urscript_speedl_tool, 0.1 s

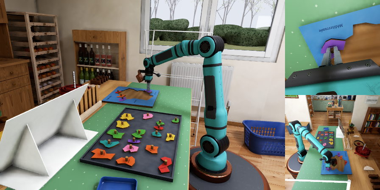R 67 486 1522, 0 100 0, -21 0 -98, 10. Camera 527, 1 33 94, 100 -4 0

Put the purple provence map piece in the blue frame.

speedl(in_tool([0.007, -0.001, 0.024, 0.00, 0.00, 0.00]), a=5)
rq_move(254)
